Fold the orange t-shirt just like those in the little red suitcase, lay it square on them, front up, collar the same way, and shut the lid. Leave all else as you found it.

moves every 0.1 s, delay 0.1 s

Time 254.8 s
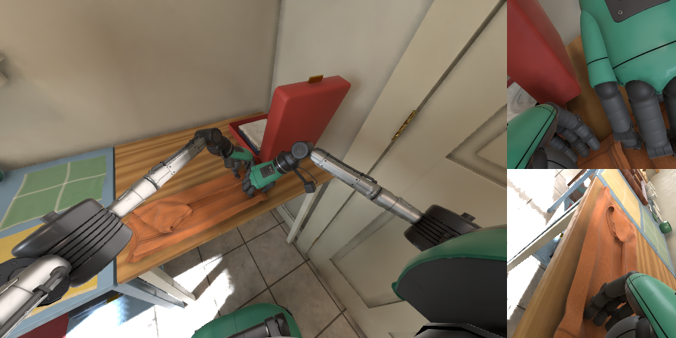C545 R509619341489597522406498466032t514524624i521570625m504571625r487571622l473573610e597576285 L495619363501600501413501450032t515476624i521430625m504430625r487429622l473427610e440565277 E483538

R500504500 L500505500
R500504501
Rt501500500 Lt501500500
Ri500501501
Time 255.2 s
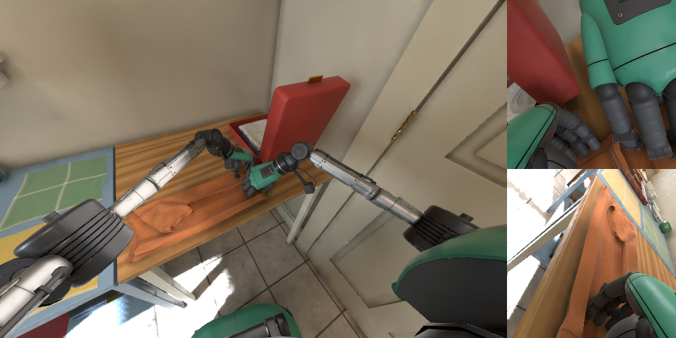C545 R509620342489597522406497466032t514523624i521569625m504571625r487571622l473573610e596577286 L495619364501600502413501450032t514477624i521430625m504430625r487429622l473427610e440565277 E483538

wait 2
R500504501i500502500 L500505500
Lm500499501
Rt501499500
Lt502500501
Ri500502501 Li501499501m500498501
Rt501500501i501503501
L499505499
hold
Ri500503501 Lt502500500
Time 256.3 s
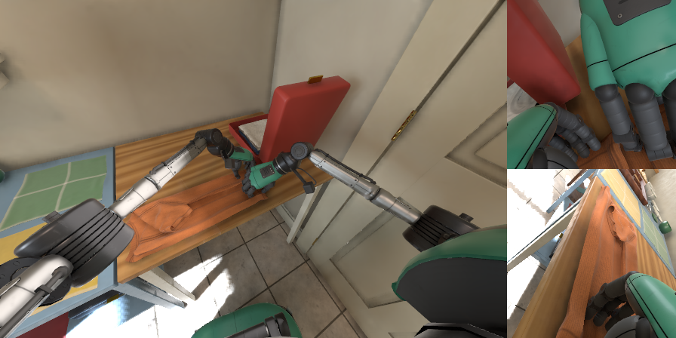C545 R509620342489597522406497466032t515523625i521570625m504571625r487571622l473573610e596577286 L496619364501600502413502450032t515477625i521430626m504430625r487429622l473427610e440565277 E483538

Rt500502500i500500501m500497500r500498500l500498500 Lt502497500i500501500m501500501r500502500l500502500
Rt500507499i500498500m500498500r500494500l500494500 Lt502497499m501501500
Rt501514497i500494499m500497499 Li500502499
Rt501515496i500493498m500497499r500495500l500495500 L500505500t501497499m500501500
Ri500493498m500497499r500497500 Lt500497500i500504500m499503500r500503500l500502500
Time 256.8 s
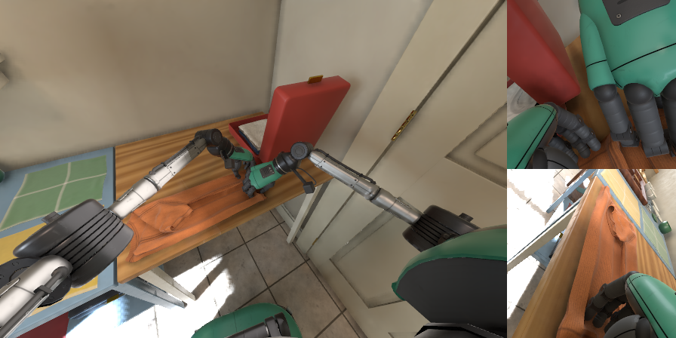C545 R509620342489597522406497466021t515532623i521567625m504568625r487565622l472567610e596577286 L496619364501600502413502450028t516475624i521431625m505431625r487431622l473429610e440565277 E483538

Rt501510497i500493498m500496499l500498500 Lt500494499i500504500m499501500r500505500l500506500
Rt500506498 Lt501482495i499510498m500504499r500505500
Rt500503500m500498500r500499500l500498500 Lt502471489i499516495m500508497r500505500l500505500
R501503500t500498501i500498500r500498500 Lt502478492i499513496m500507498
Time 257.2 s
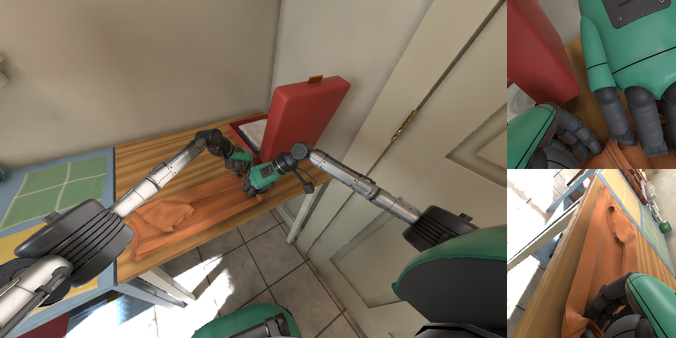C545 R509620342489597522406497466005t516543620i521562623m504564624r488563622l472565610e596577286 L496620364501600501413502450013t516464622i521437624m504434624r487436622l472434610e440565277 E483538

R501504500t500495502i500500501m500500501l500498500 Lt500492497i500506498r500503500l500503500
Rt500494502r500498500l500498500 L499504500t500500501i500503500m500501501r500503500l500503500
Rt499494502i500501501 Lt499504502i500502500
Ri500502501r500498500 Lt499506503i500501501m500500501r500502500l500502500
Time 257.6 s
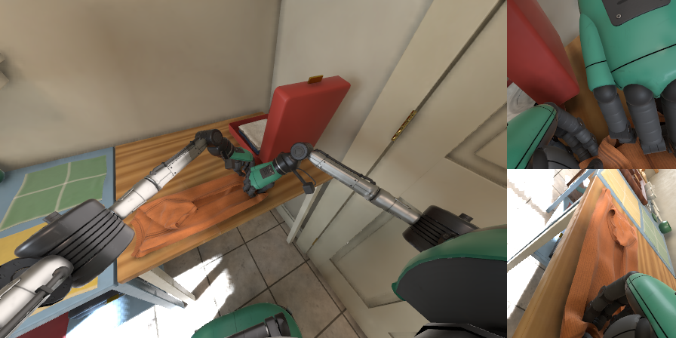C545 R509620342489597522406497466009t516538622i521561624m504564625r488561622l472563610e596577286 L496620364501600501413502450002t517457620i521440624m504438624r487440622l472438610e440565277 E483538

Rt500496501 L499505500t499506503r500502500l500502500
R501505501t500498501l500499500 Lt499505502i500500501
Rt500499500i500501501 Lt499505502i500498501r500499500l500500499
Rt500503500i500499501m500499500 Lt499506502m500500501r500496500l500496500
R501504501t501512496i500495499m500497499 Li501497501l500496500
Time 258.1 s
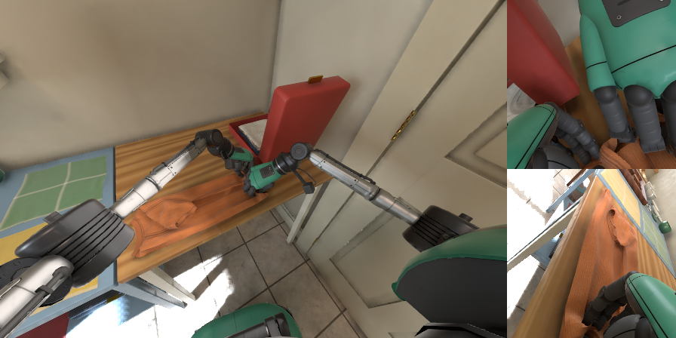C545 R509620342489597522406497466011t515536623i521561624m504564625r488559622l472561610e596577286 L496620364501600502413502450008t516464623i520441625m504439624r487441622l472440609e441565277 E483538

Rt503521492i500490497m500494498 Lt499505501m500500501
Rt502517493m500494498r500499500l500499500 Lt499505501i501497501
Rt502515494i500490497m500495499 Lt500501501i500499501m500502501r500502500l500502500
Rt503518491i499487496m500494498r500498500l500498500 L498505500t501494499i500502500m500501500r500506500l500506500
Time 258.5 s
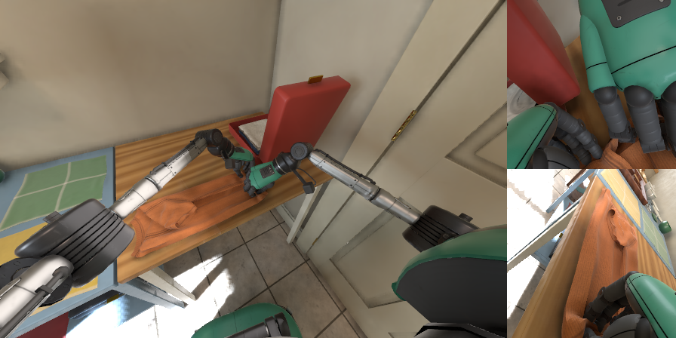C545 R509620342489597522406497466000t516544621i521559624m504560624r488559622l472561610e596577286 L496620364501600502413502450011t515467624i521441625m504439625r487438622l472436609e441565277 E483538

Lt502484495i500507498m500503499
Rt502516492r500498500l500498500 Lt502479492i499510496m500505497r500505500l500505500
Rt503519491i500486495m500495498 Lt502482493i499510497m500505498
Rt503521489i500484494m500494498 Lt502478489i499513494m500507497
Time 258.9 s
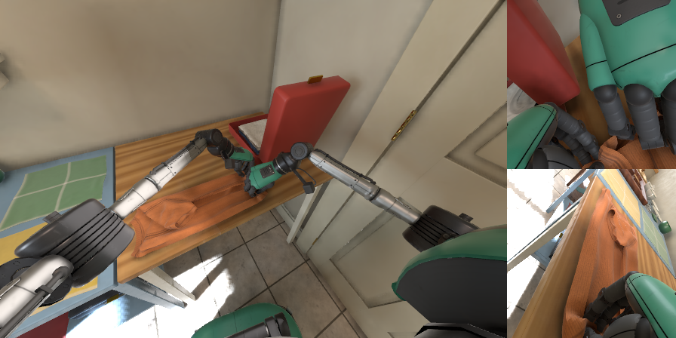C545 R509620342489597522406497466000t516545621i520559624m504558623r488557622l472559610e596577286 L496620364501600501413502450001t516459622i521443624m504442624r487444622l472443610e440565277 E483538

Rt503522488r500499500l501499500 Lt503475488i500515494
Rt503522488i498483493m501494498r500498500 Lt503474486i499516493m501507497r500501500l501501500
Rl500499500 Lt503474486
Rt503522488l500499500 Lt503473486i499517493m501508497r500502500
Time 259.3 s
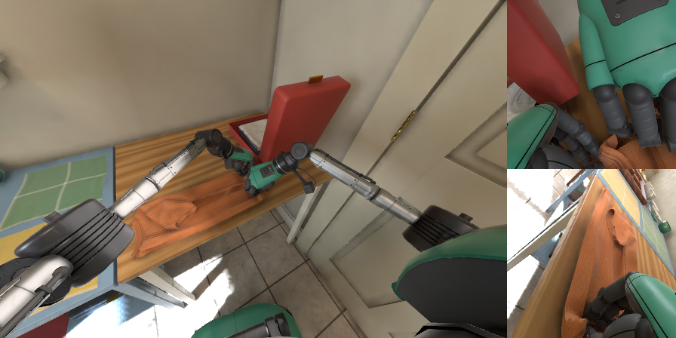C545 R509620342489597522406497466000t516546621i521559624m504556623r488555622l473558610e596577286 L496620364501600501413502450000t516457622i520442625m504442624r487445622l472444610e440565277 E483538

Ri500482493m500494498 L499505500r500501500l500501500
Li500518493r500501500
hold
Rt503523488l500499500 Lm500508497r500501500l500501500
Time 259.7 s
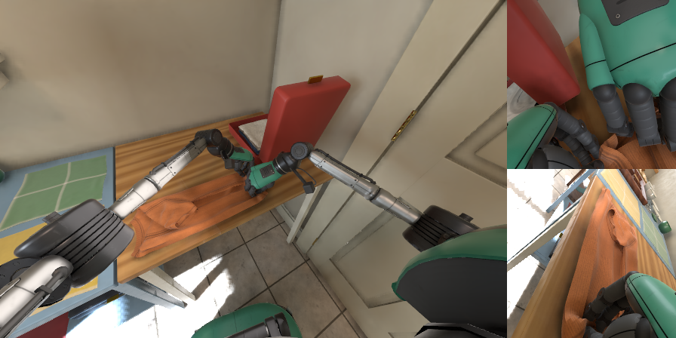C545 R509620342489597522406497466000t516546621i521559625m504556624r488554622l472557610e596577286 L496620364501600501413502450000t516457622i521442625m504443624r487447622l473445610e440565277 E483538

Rm501494497r500499500
Li500519492m500508496
Ri498481493
Lt504472485m501508496
R500503499t503523487m500493497 L498503500
R499500500l500499500 L498500500
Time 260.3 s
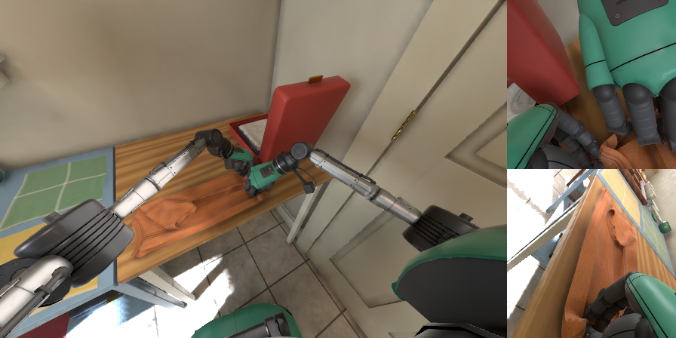C545 R509620342489597522406497466000t515546621i520559625m504556624r488553622l472556610e596577286 L496620364501600502413502450000t516457622i521442625m503443624r487448622l473446610e440565277 E483538

R498496500500499499500t504524487 L497497499499500501500e494495502
R498493499500499499500i500481492r500499500 L497494499e492493503
R497490498i500480492m501493497 L497491498499500500500
R497490497499500499500 L497490497
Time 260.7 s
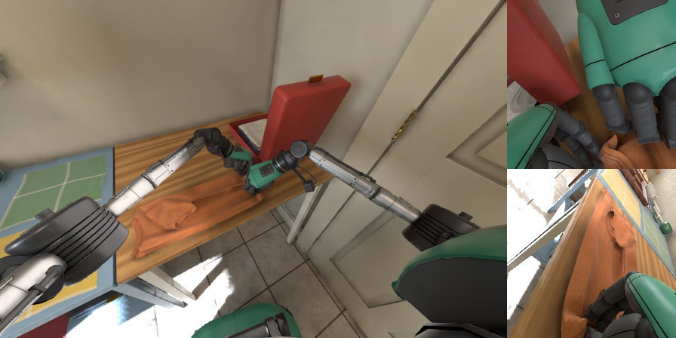C545 R508618341489597522406498465000t515546621i520559625m504556624r488553622l472555610e596576286 L495618363500600501413500450000t516457622i522442625m504443624r487448622l473446610e438564277 E483538

R496489498 L497489497500500499500
R496490497l500499500 L495490498
R496490497t503525487 L495490498500500499500
R496491497 L495490497501500498500
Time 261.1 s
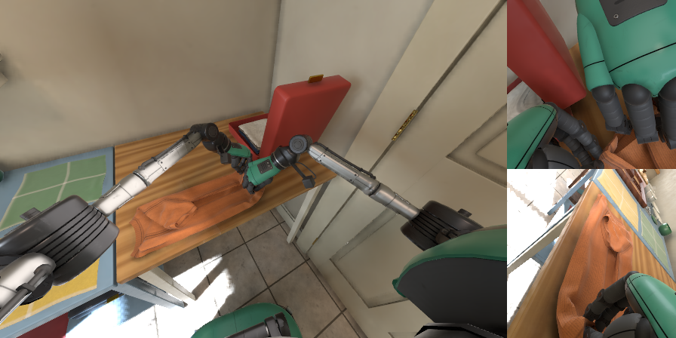C545 R507614340490597521406498465000t516546621i521559625m504556624r488553622l472555610e595575287 L493614362501600500414501450000t516457622i522442625m504443624r487448622l473446610e435563277 E483538

R495491497r500499500 L495492497
R495492497t504525486m500492496 L495493497500500499500
R495493497i499479491 L495493497500500499500
R496494497 L496494497
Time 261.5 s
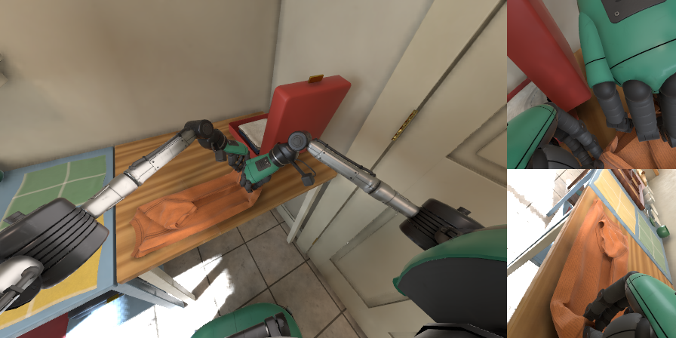C545 R505610339490597521406498465000t516547622i521559626m504556625r488552622l472554610e595575288 L491610361503600501414503450000t516457622i522442625m504443624r487448622l473446610e431563276 E483538

Rt503525486 L498497498
Ri493482492l500499500
Ri492483493m501492497
hold
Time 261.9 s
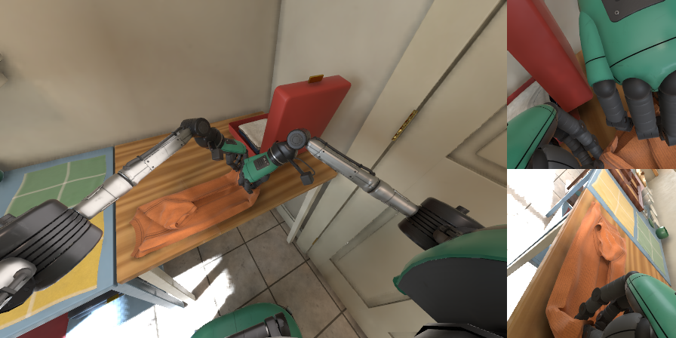C545 R504609338490597521406498465000t516548621i528556625m504556624r488552622l472554610e595575289 L490609360504600501414504450000t516457622i522442625m504443624r487448622l473446610e429564275 E483538

hold
Ri494482492r500499500
hold
Ri496481491
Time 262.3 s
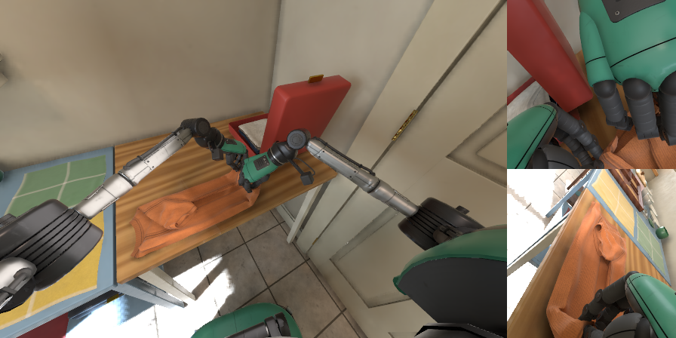C545 R504609338490597521406498465000t515548621i522558626m504556625r488551622l472553610e595575289 L490609360504600501414504450000t516457622i522442625m504443624r487448622l473446610e429564275 E483538

Ri500479491
Rm501491496
hold
Rt503524486i492483492
